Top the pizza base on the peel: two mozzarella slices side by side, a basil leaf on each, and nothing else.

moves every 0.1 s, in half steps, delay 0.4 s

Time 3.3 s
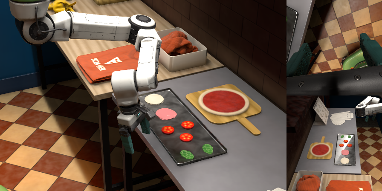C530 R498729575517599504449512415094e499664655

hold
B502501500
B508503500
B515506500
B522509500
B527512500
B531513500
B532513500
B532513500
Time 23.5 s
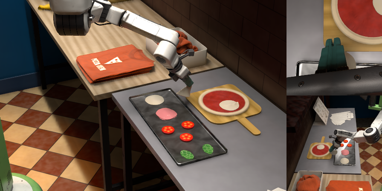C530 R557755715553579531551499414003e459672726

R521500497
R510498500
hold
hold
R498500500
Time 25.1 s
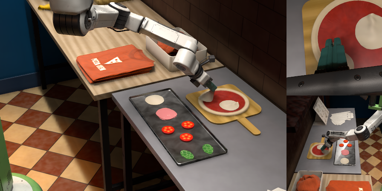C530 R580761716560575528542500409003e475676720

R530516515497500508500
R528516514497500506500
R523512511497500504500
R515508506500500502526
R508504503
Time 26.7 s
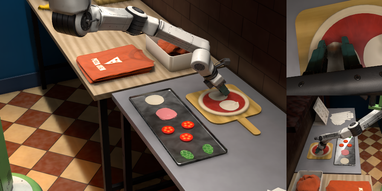C530 R592768722554581525542500409029e490677711

R480450442499506504500
R473464421499506504500
R467482410499506504500
R464496404499506504500
R464502400499508504500
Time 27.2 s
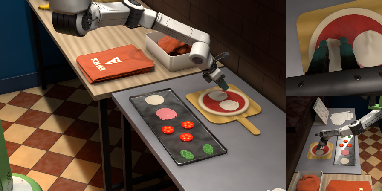C530 R589757713553582522538500408024e487669716

R464504400497508504500
R464506400497508504500
R464506402499510506500
R464506402499510506500
R464506402499510504500
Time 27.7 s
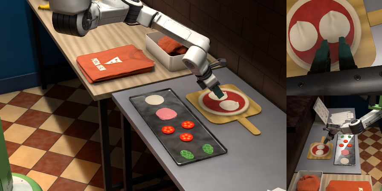C530 R580755688552584518532501405019e487668717

R462506399497510504500
R462504399497508506500
R464504402499508506500
R464504402499508504500
R464506402499508504500
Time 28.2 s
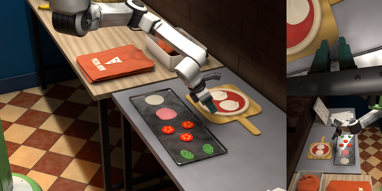C530 R570757661550586512523500403019e492672712

R466506406499508504500
R468504414499506504500
R472502429498504502500
R480502444
R486502461500502500500
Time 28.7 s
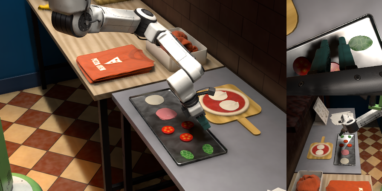C530 R560758635547588508516501401019e502678702

R491500476
R498500490
hold
hold
hold
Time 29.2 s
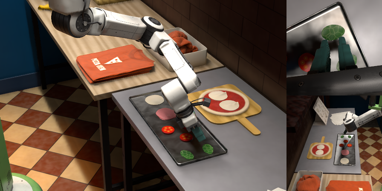C530 R555759621547588507514500401019e507682694

R506504503
R513510506
R525520510
R535530511500502500500
R538536514
R534536513500502500500
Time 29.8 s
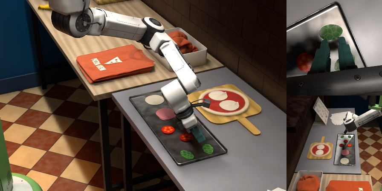C530 R556760621547588507514500401019e507682694

R525532510
R513528506
R506522503
R504516501500500500486
R502510500
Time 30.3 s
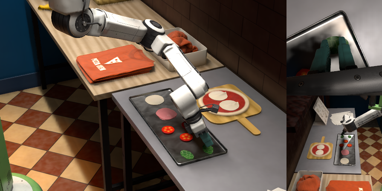C530 R565768624546588506513501401019e508685691

hold
hold
hold
hold
hold
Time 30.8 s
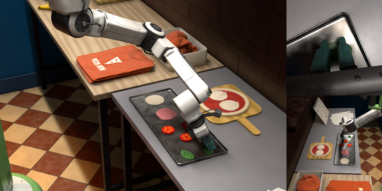C530 R566772625546588506513500401019e507686690

R499498504
R499488506
R503468509500498500500
R504450515500496500500
R508442529500496500500
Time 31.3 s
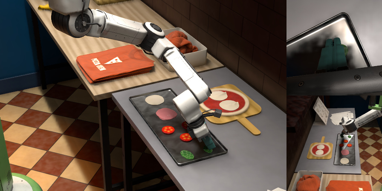C530 R566772625546588506513500401002e507686690

R513438548500494498500
R520450570500492498500
R523468586500488498500
R528486597500486498500
R529498601501486496500
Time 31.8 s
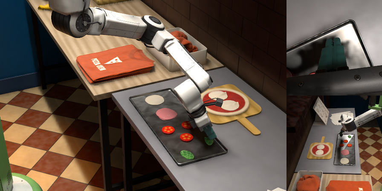C530 R568760632547588508516500401002e506678697

R529504603501486496500
R527504603501486496500
R527502603503486496500
R527502601503486496500
R528502597500486498500
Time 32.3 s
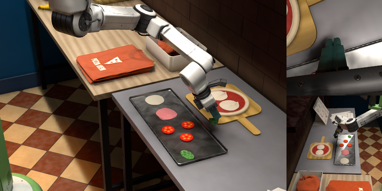C530 R576756657548587514528500404002e498673708

R525502591500488498500
R519502574500492498500
R516500557500494498500
R510500540
R507500523
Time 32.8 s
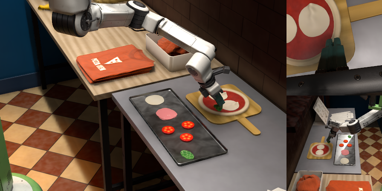C530 R583757684547586521540500408002e492671713

R502500510
hold
hold
hold
R504504501
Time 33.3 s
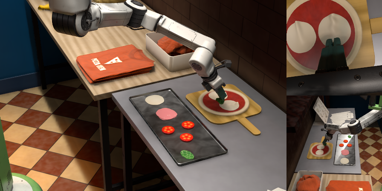C530 R586757694548585522542500409002e490671714

R510510503
R519520509
R526528514
R530530515
R527528512
R525524512
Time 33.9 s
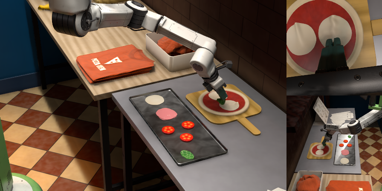C530 R588760695548585522542500409002e492673712

R523520511
R517516509
R511510506500500498525
R506504503
hold
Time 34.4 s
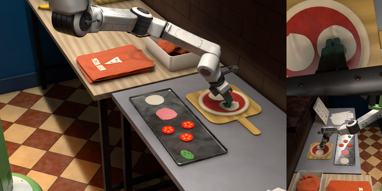C530 R595767698547585522542500409002e497678706

hold
hold
hold
hold
hold
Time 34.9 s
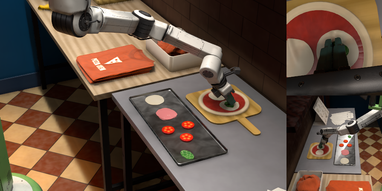C530 R597768699548585522542500409015e498679705

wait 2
R498492498500498500497
R497482495500498502494
R493468491500498502500
R488456484
R477448466500496502497
R465448450500494502500
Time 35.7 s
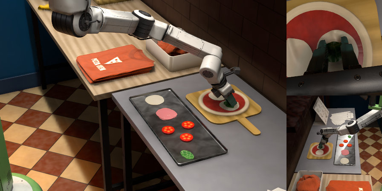C530 R596767699548585522543500410027e498678705

R452464432498494502500
R443484421498496502500
R440498414499496504500
R440504412499494504500e509506491
R440506412497492504500e514510486
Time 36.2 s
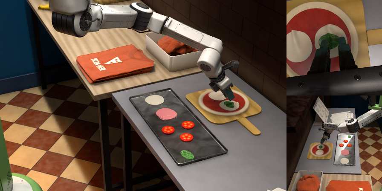C530 R590756690546586524546500411020e495671710

R440506414497492504500
R440506414499494504500
R440506414499494504500
R440506412497492504500
R440504414498492502500
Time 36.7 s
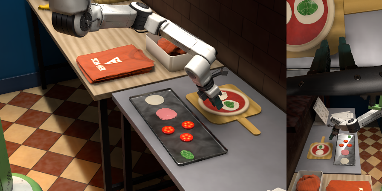C530 R574755667543587524550499414020e497673708

R440506414500494502500
R440506414499494504500
R440506412497494504500
R440504414498494502500
R443504419500494502500
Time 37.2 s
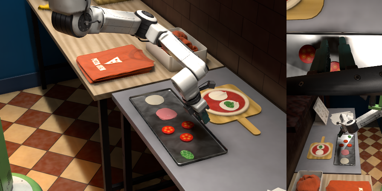C530 R558757644539588526556499417020e502681700

R447504423500496502500
R457504437500496502500
R465504450
R477502466
R487500480
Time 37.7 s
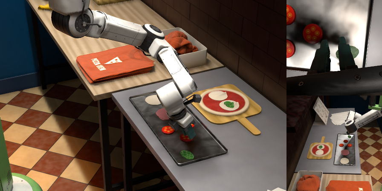C530 R542758621536590527560500420020e509691685

R495500491
hold
R498500500
hold
R500500500
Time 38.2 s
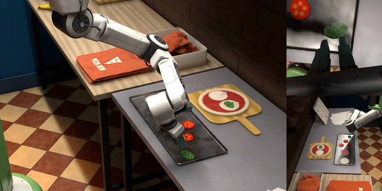C530 R535759611535590527561500421020e511694677

R506504503
R511510508
R522520517
R531530525
R534536527500502500500
R533536523
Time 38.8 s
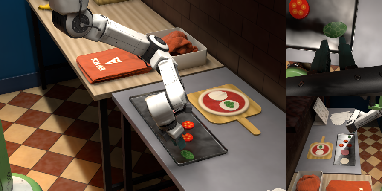C530 R536760611535590527561500421020e511694678

R524532516
R513526510
R505522505
R502518502500500500486
R500510500
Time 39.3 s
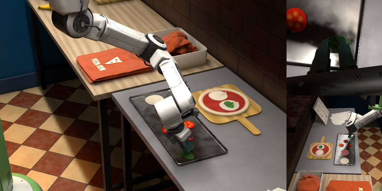C530 R544768617535590527561500420020e509695681

R500506500
hold
R500506500500500500497
hold
hold
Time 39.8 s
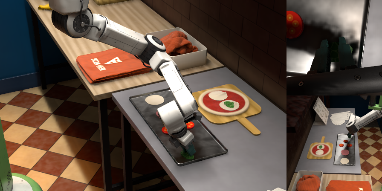C530 R545772618535590527561500420011e508696680

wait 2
R500498502
R499486506500502500500
R502464510
R506446517500502500500
R511438534500504498500
R518438555500504498500
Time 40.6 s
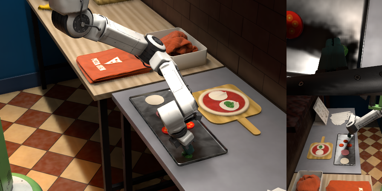C530 R545772618535590527560500420002e508695681

R525454579502504498500
R530474596502506498500
R531490604500506498500
R533498606500506498500
R533502606503506496500
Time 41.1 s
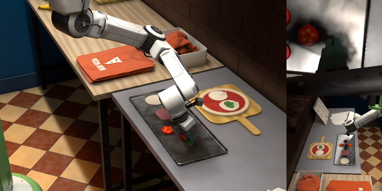C530 R548758628537589526558500418002e506684693

R533502606503506496500
R533502606503508496500
R533500604503508496500
R533500604501508496500
R533502604500508498500
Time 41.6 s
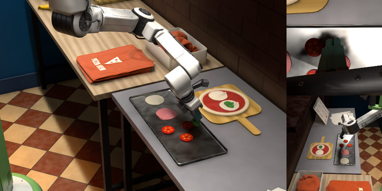C530 R557756656540588525553500415002e494674710

R533502606502506498500
R533500604503506496500
R531500602501506496500
R530502597500506498500
R526500583502504498500
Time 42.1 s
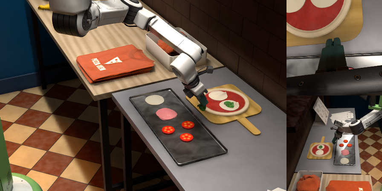C530 R566757684544587524547500412002e484667719

R519500563
R512500542500502498500
R508500526
R504500511
hold
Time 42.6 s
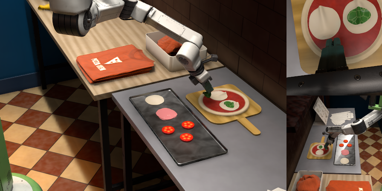C530 R574757709547585523543500410002e480663721

hold
R504504501
R510510503
R521520509
R528528512
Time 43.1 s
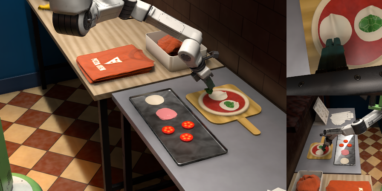C530 R575757714548585522542500409002e480664721

R530528513
R529526510
R527524512
R523522509
R517516509
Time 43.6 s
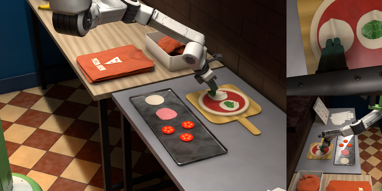C530 R581763717548585522542500409002e485668718

R513510506500500500526
hold
hold
R500500500
hold
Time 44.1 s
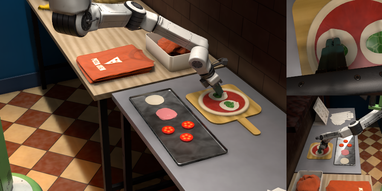C530 R587768719548585522542500409002e490673713

hold
hold
hold
hold
hold
